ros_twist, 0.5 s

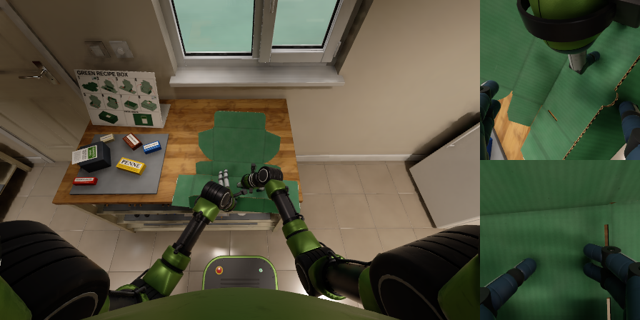R 481 -54 841, 19 -4 -98, -6 -100 3, 51, tips 0 -35 145, 12 34 147, -12 33 146. L 444 46 930, 71 -3 -71, -68 -33 -66, 126, tips 0 76 145, 12 -74 146, -12 -74 147. Base. Head 0 60. Camera 94 -1 1772, 50 0 -86, 0 -100 0

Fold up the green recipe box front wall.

right_twist: {linear: {x: 0.000, y: 0.000, z: 0.000}, angular: {x: 0.00, y: 0.00, z: 0.00}}
right_gripper: {position: 0.068}
right_thumb: {thumb_x: 0.000, thumb_y: 0.000, thumb_z: 0.000}
right_index: {index_x: 0.000, index_y: 0.000, index_z: 0.000}
right_middle: {middle_x: 0.000, middle_y: 0.004, middle_z: 0.000}
left_twist: {linear: {x: -0.018, y: 0.011, z: 0.006}, angular: {x: 0.00, y: 0.08, z: -0.01}}
left_gripper: {position: 0.124}
left_thumb: {thumb_x: 0.000, thumb_y: 0.000, thumb_z: 0.000}
left_index: {index_x: 0.000, index_y: 0.000, index_z: 0.000}
left_middle: {middle_x: 0.000, middle_y: 0.000, middle_z: 0.000}
cmd_vel: {linear: {x: 0.000, y: 0.000}, angular: {z: 0.000}}
head: {pan: 0.00, tilt: 0.00}
